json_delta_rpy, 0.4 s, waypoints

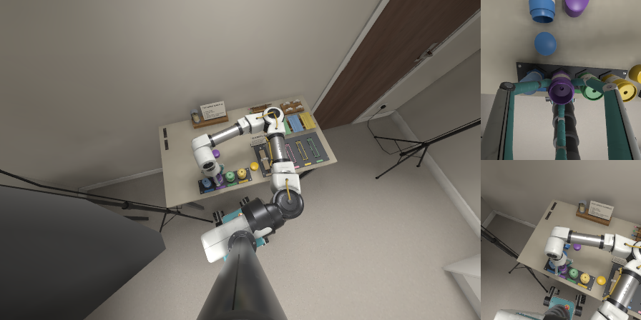R 329 -6 90, -3 -3 -100, -58 -81 4, 46, tips 0 -28 198, 25 15 199, -27 17 199. Camera 48 -29 1016, 33 -15 -93, -42 -91 0

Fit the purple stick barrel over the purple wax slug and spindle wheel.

{"arm": {"position": {"x": -0.1, "y": -0.8, "z": -22.0}, "rotation": {"roll": 0.0, "pitch": -0.1, "yaw": 0.0}, "grip": 0.18, "thumb": {"thumb_x": 0.0, "thumb_y": 34.6, "thumb_z": -11.4}, "index": {"index_x": -45.7, "index_y": -28.2, "index_z": -22.9}, "middle": {"middle_x": 46.0, "middle_y": -29.0, "middle_z": -23.0}}}
